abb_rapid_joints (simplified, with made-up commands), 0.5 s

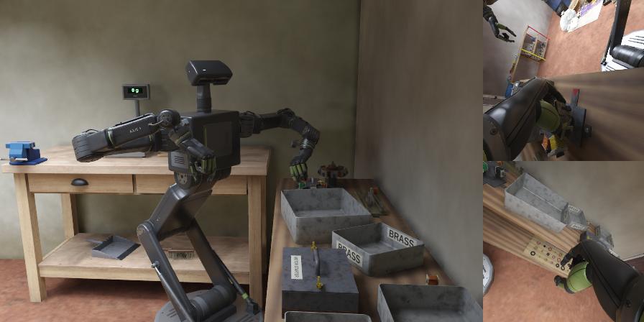R joints 89 95 -66 132 101 -71 10, 337 -311 215, -1 0 -100, 87 50 -1, 13, tips 15 27 124, 15 67 126, 7 43 74, -10 40 66, -21 39 60. L joints 77 93 -86 127 118 -56 -84, 321 280 80, 30 -5 -95, 17 99 0, 14, tips 13 -28 123, 15 -68 125, 6 -45 62, -10 -43 56, -22 -41 51. Torso joints 372. Base. Camera 1338 -1224 562, -66 72 -21, 74 67 -2
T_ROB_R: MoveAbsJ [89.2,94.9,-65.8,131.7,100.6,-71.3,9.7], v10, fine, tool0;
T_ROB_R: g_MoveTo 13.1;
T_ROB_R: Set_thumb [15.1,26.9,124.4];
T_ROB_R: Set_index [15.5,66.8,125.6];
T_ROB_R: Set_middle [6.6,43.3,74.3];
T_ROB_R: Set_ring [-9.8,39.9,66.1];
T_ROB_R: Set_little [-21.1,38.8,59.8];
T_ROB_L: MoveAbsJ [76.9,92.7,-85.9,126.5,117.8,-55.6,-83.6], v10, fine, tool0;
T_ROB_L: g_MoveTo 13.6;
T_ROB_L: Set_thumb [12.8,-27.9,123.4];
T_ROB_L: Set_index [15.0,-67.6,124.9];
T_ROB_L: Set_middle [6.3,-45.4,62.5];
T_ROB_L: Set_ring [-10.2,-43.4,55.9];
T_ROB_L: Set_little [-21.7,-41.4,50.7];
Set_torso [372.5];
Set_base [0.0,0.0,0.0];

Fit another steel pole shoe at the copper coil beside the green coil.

T_ROB_R: MoveAbsJ [89.2,94.9,-65.8,131.7,100.7,-71.3,9.7], v10, fine, tool0;
T_ROB_R: g_MoveTo 13.0;
T_ROB_R: Set_thumb [15.3,26.8,124.4];
T_ROB_R: Set_index [15.9,66.5,125.6];
T_ROB_R: Set_middle [6.6,43.3,74.0];
T_ROB_R: Set_ring [-9.9,39.9,66.1];
T_ROB_R: Set_little [-21.6,38.6,59.8];
T_ROB_L: MoveAbsJ [77.0,92.2,-85.5,126.4,117.9,-56.8,-82.6], v10, fine, tool0;
T_ROB_L: g_MoveTo 21.0;
T_ROB_L: Set_thumb [12.8,-23.6,123.3];
T_ROB_L: Set_index [15.2,-73.0,124.9];
T_ROB_L: Set_middle [6.3,-44.6,63.0];
T_ROB_L: Set_ring [-10.4,-43.6,55.7];
T_ROB_L: Set_little [-21.3,-41.4,50.6];
Set_base [-0.1,0.0,0.0];
